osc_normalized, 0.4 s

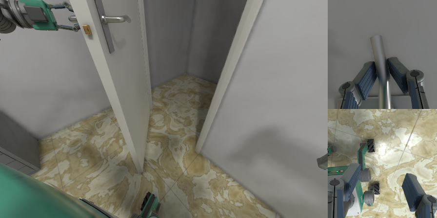R 357 -299 766, 0 0 -100, -30 -95 0, 58. L 462 487 1022, 78 -62 -5, 11 5 99, 17. Base. Head 23 40. Camera 118 33 1026, 70 30 -65, 39 -92 0

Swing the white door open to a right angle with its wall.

[0.000, 0.002, 0.001, 0.000, 0.000, 0.000, 0.00, -0.131, 0.521, -0.001, 0.000, -0.001, -0.214, 1.00, 0.000, 0.000, 0.000, 0.000, 0.000]
